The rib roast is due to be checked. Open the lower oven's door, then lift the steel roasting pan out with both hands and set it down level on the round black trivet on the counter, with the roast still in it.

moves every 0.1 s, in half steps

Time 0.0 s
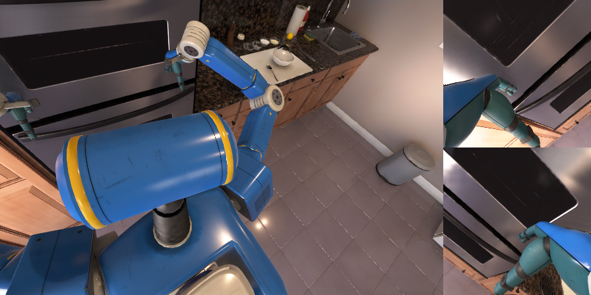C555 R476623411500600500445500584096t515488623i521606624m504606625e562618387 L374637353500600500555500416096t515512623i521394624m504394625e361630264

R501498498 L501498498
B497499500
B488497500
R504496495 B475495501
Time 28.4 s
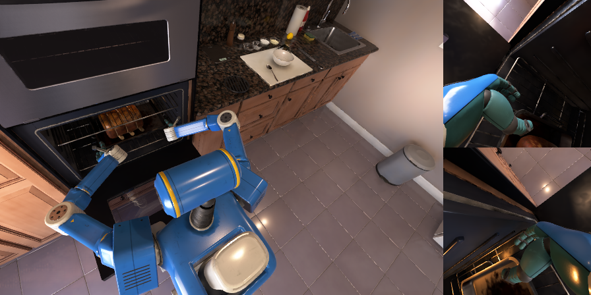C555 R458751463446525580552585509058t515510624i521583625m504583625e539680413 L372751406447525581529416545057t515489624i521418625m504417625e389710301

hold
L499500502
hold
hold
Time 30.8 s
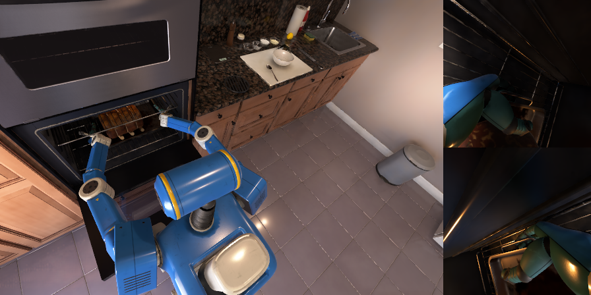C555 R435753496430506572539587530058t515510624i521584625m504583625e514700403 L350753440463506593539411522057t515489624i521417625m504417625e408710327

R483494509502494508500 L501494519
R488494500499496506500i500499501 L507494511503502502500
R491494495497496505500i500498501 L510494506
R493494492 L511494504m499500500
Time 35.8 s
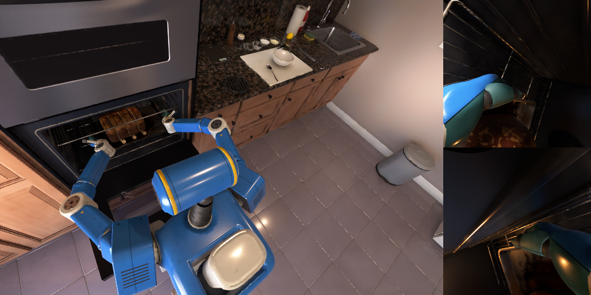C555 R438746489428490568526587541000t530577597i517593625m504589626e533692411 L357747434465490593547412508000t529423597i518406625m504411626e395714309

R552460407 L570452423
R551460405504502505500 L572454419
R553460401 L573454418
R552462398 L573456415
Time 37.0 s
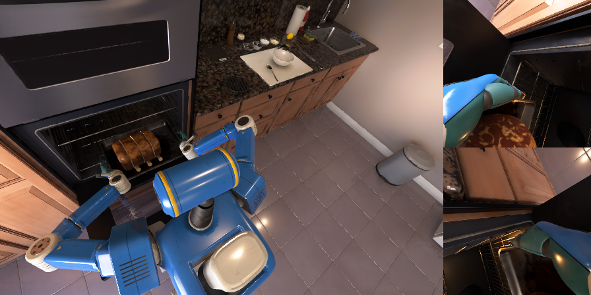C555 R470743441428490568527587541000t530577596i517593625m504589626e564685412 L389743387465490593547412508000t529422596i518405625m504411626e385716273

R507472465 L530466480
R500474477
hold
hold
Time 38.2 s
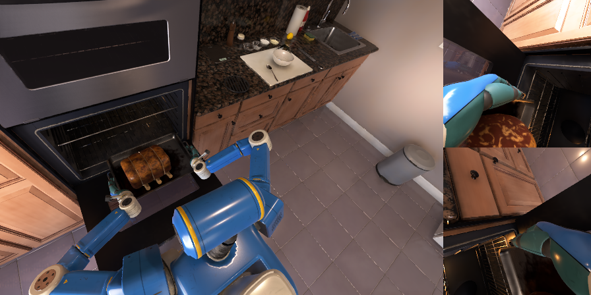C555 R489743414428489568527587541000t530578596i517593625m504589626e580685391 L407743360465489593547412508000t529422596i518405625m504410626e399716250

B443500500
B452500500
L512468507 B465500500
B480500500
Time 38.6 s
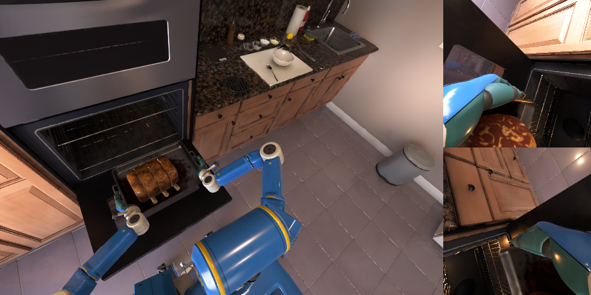C555 R499742400428489568526587542000t530578596i517593625m504589626e591685374 L417742345465489593548412507000t529422596i518405625m504410626e410716233

B493499500
B500495500
B501488500
B500480500
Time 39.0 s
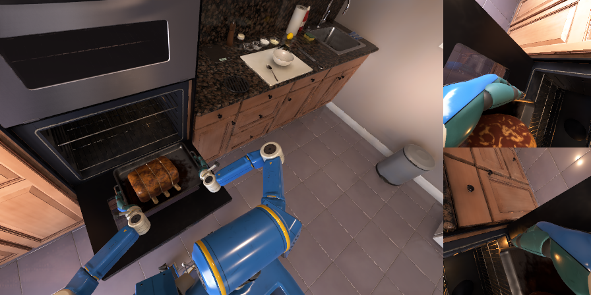C555 R500743400428490568527587541000t530578596i517593625m504589626e593685374 L418744346465490593547412508000t529422596i518405625m504410626e413716233

B500474500
B500467500
B500462500
B500455500
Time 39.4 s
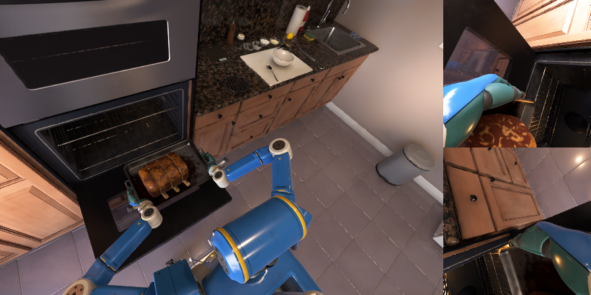C555 R513743408428490568527587541000t530578596i517593625m504589626e605685381 L431743354465490593547412508000t529422596i518405625m504410626e424716240

B500451500
B500445499
B500440499
B500436500
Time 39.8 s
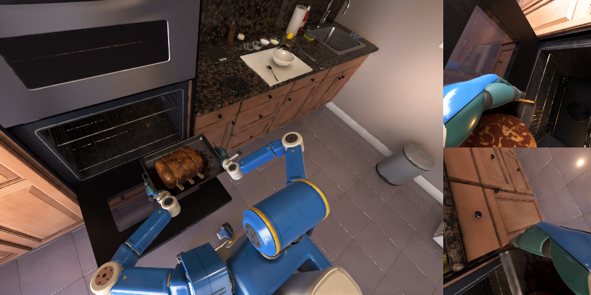C555 R532743421428490569527587541000t530578596i517593625m504589626e623685393 L451743367466489593547412508000t529422596i518405625m504410626e442716253

B500432500
B500429500
B500427500
B500425500
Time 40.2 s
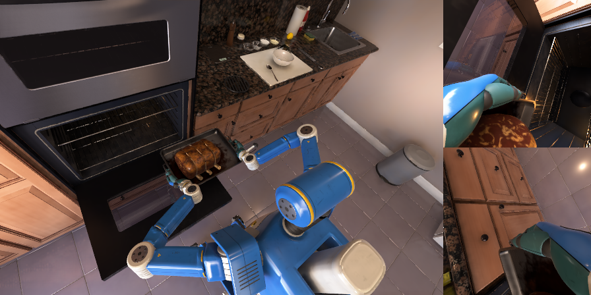C555 R557743437428490568527587541000t530578596i517593625m504589626e647685409 L475743383466490593547412508000t529422596i518405625m504410626e466716268

B500422500
B500422499
B500421499
B499423500
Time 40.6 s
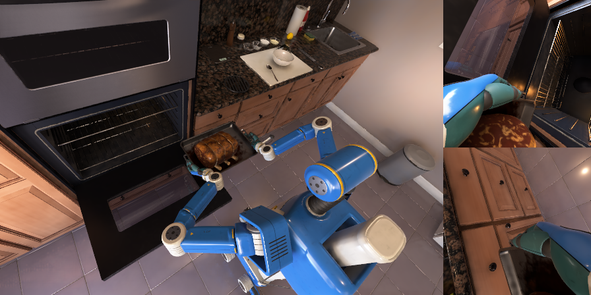C555 R584743455428490569527587541000t530578596i517593625m504589626e673685426 L502743401466490593548412508000t529422596i518405625m504410626e492716286

B499422500
B500425500
B500426500
B500430500
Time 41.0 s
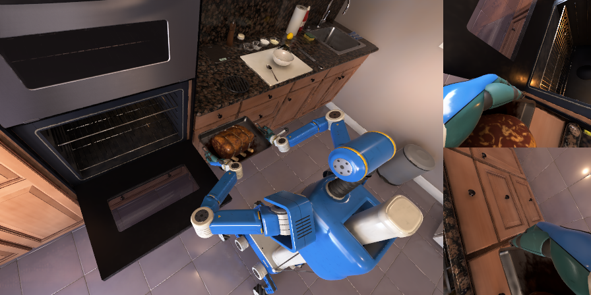C555 R606743470428490569527587541000t530578596i517593625m504589626e699685444 L524743416466490593547412508000t529422596i518405625m504410626e518716303

B500434499
B500437499
B500441500
B500446500
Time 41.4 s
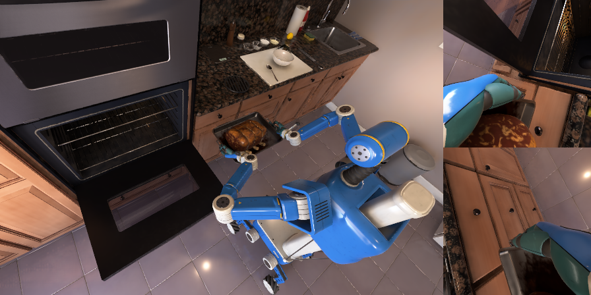C555 R631743486428490569527587541000t530578596i517593625m504589626e721685458 L549743432466490593548412508000t529422596i518405625m504410626e539716317

B500451500
B500457500
B500463500
B500469500
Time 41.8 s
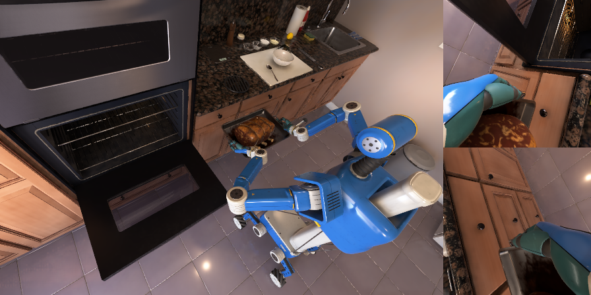C555 R645743496428490569527587541000t530578596i517593625m504589626e736685468 L563743442466490593548412508000t529422596i518405625m504410626e555716328

B500475500
B500482500
B500489500
hold
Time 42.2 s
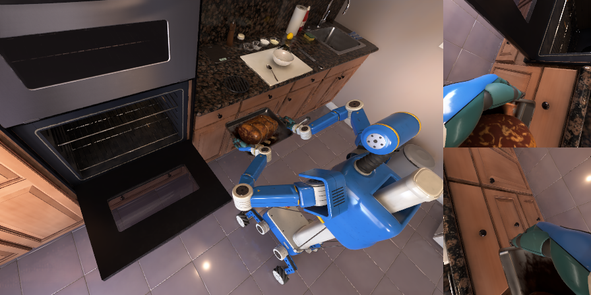C555 R650743499428490569527587541000t530578596i517593625m504589626e742685472 L569743445466490593548412508000t529422596i518405625m504410626e561716332

hold
hold
hold
hold
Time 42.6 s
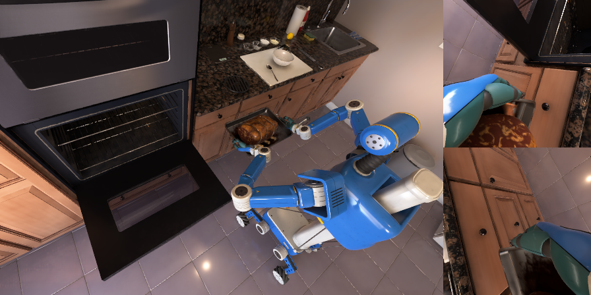C555 R650743499428490569527587541000t530578596i517593625m504589626e742685472 L568743445466490593547412508000t529422596i518405625m504410626e561716332

hold
hold
hold
R491468488 L514462504
R491452488 L513446505
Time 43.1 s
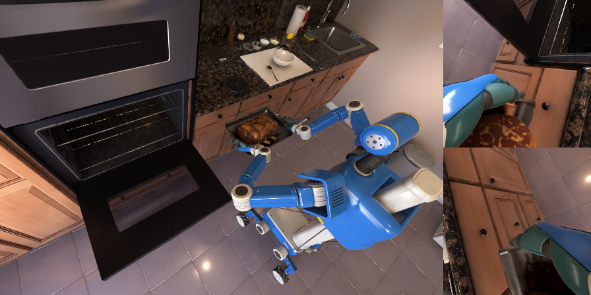C555 R650743499428490569527587541000t530578596i517593625m504589626e743685472 L568743445466490593547412508000t529422596i518405625m504410626e561716332

R492430491 L515424506
R492398493 L514394508
R492378493 L514372508
R492364493 L513358510
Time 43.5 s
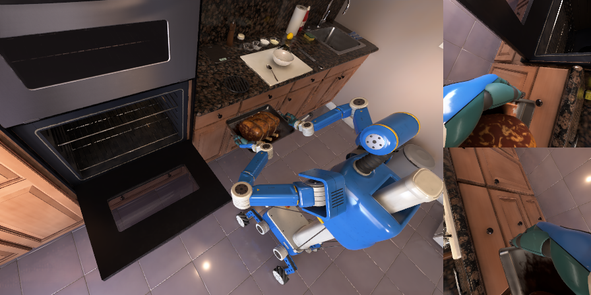C555 R650734500428490569527587541000t530578596i517594625m504589626e746678472 L568735445466490593547412508000t529422596i518405625m504410626e560711333

R492364493 L513356510
R493364496 L513358510
R490364497 L510358510
R486368504 L506362517
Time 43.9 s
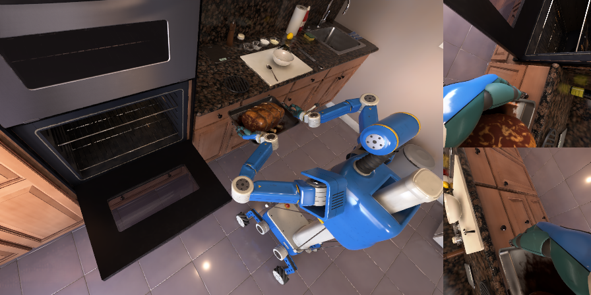C555 R650712501428490569527587541000t530578596i517594625m504589626e750668469 L568713447466490593547412508000t529422596i518405625m504410626e557701336

R480372511 L499368525
R470378524e486450492 L490374538
R465384533 L483382546
R466398531 L482394543
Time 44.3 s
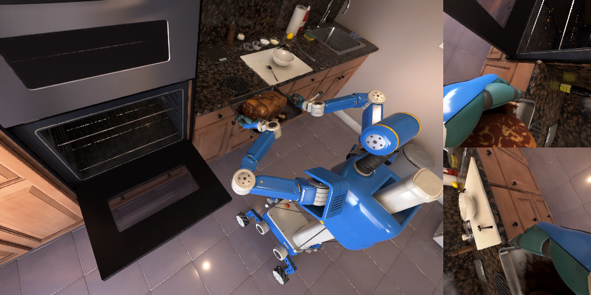C555 R646695508428490569527587541000t530578596i517594625m504589626e751660466 L564696454466490593547412508000t529422596i518405625m504410626e557693342

R470412524 L486408536
R477428512 L495422525
R484438504 L501434514
R490450494 L509446505
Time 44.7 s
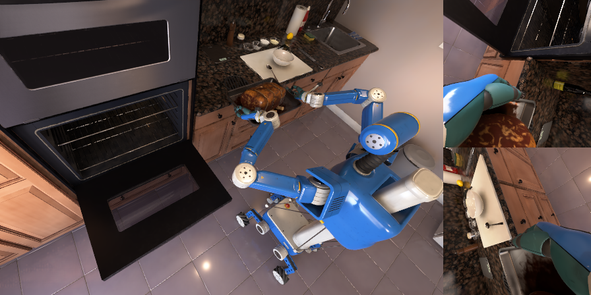C555 R642687514428490569526587541000t530578596i517594625m504589626e748657466 L560688460466490593547412507000t529422596i518405625m504410626e557689346

hold
R498466483502500504500
hold
hold
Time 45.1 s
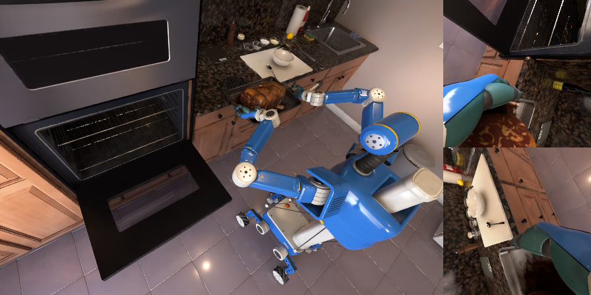C555 R641686515428490568526588541000t530578596i517594625m504589626e748656466 L559686460466490593547412507000t529422596i518405625m504410626e557689347

hold
B504500500
B515500500
L513464498 B531500500
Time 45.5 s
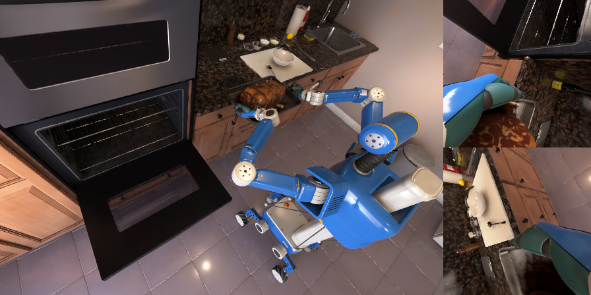C555 R640685516428489568526587541000t530578596i517594625m504589626e747656468 L558685462466489593547412507000t529422596i518405625m504410626e556689349

B545500500
B554500501
B558500501
B553500501
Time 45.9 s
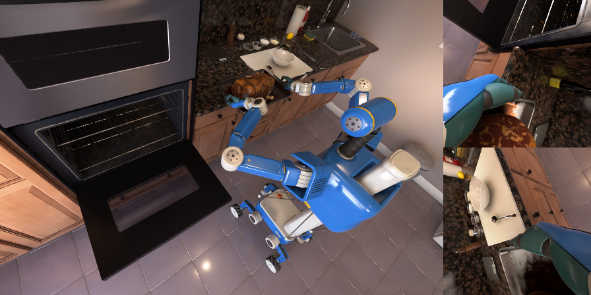C555 R626687537428490568526588540000t530578596i517594625m504589626e735656485 L544687482466490593547412508000t529422596i518405625m504410626e545689365

B543500500
B527500500
hold
hold
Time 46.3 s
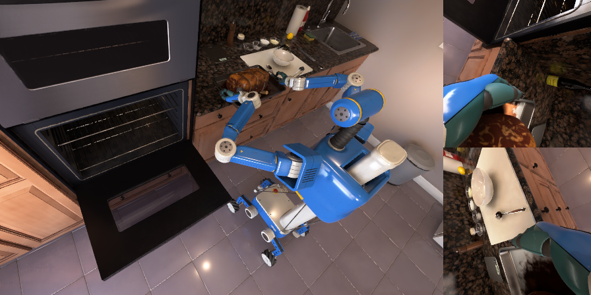C555 R621686545428490568526588541000t530578596i517594625m504589626e728656496 L539687490466490593547412508000t529422596i518405625m504410626e538689376

hold
hold
hold
hold
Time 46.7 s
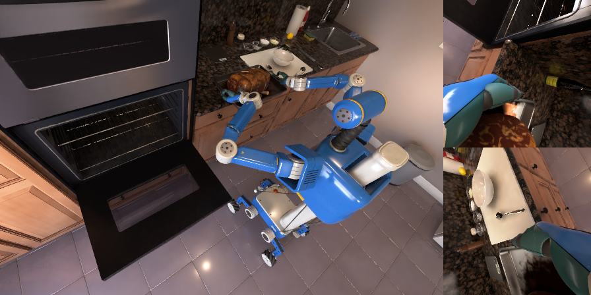C555 R622685543428490568526587541000t530578596i517594625m504589626e729656495 L540686489466490593547412507000t529422596i518405625m504410626e538689375

hold
hold
R491466492 L509462505
R482468508 L498464520
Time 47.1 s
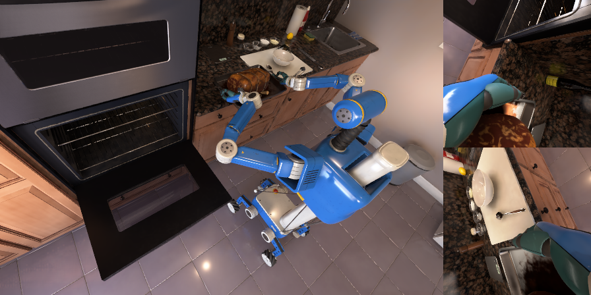C555 R621685544428490568526587541000t530578596i517594625m504589626e728656495 L539686490466489593547412507000t529422596i518405625m504410626e538689376

R467472529 L485468542
R459474543 L475470555
R457474547 L473470558
R460474542 L476468553
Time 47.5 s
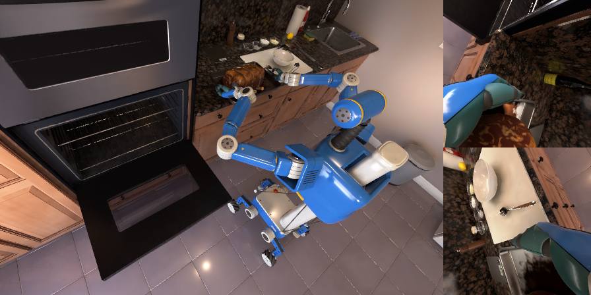C555 R614687555428490568526588541000t530578596i517594625m504589626e722658497 L532687501466490593547412507000t529422596i518405625m504410626e539689382

R467478534 L483472546
R471480527 L487472539
R475484520 L492478530
R479486513 L495480525502496501500
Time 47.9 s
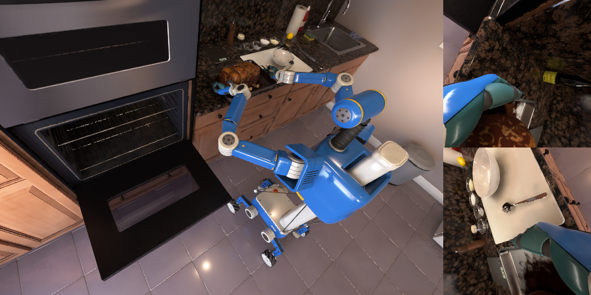C555 R609690563428490568526588541000t530578596i517594625m504589626e715661499 L527690509466489593547412507000t529422596i518405625m504410626e541691388

R484486504501502503500 L500482516500496500500
R488486497500502500500 L504482509498496499500
R491484492498502499500 L508480502498496499500
R495484488497500498500 L512478500497496498500
